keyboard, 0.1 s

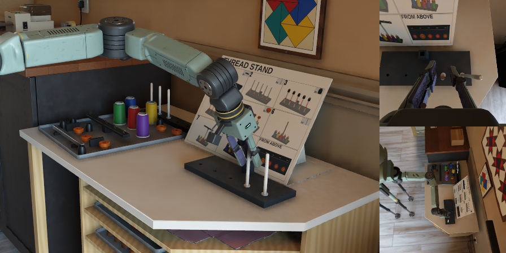R 159 447 1180, 38 87 32, 62 2 -78, 30. Base. Camera 538, 1 30 95, 100 -2 0

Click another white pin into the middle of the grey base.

> r6
